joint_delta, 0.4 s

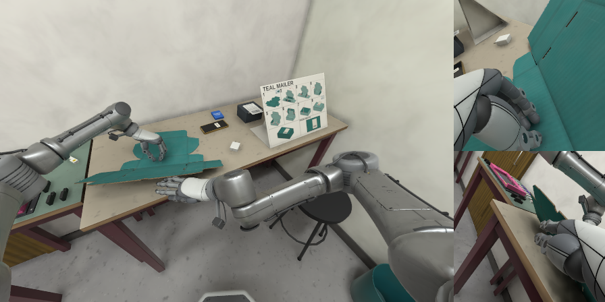R joints 60 35 -87 133 14 -52 59, 418 116 917, 11 27 -96, 36 89 29, 38, tips 30 105 101, 29 152 108, 5 166 110, -18 156 105. L joints 56 53 -49 73 108 -76 -51, 677 294 882, -19 -2 -98, -22 98 2, 9, tips 16 -38 134, 25 -64 135, 7 -63 135, -11 -65 131. Torso joints 719. Base. Camera 137 -3 1422, 73 -3 -69, -5 -100 0

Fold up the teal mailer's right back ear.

R671554510466735605435501t500500500i500503496m500499501r499499501 L498500499499499501502504t500501500i500500500m500493504r500501500 T496 B500500500
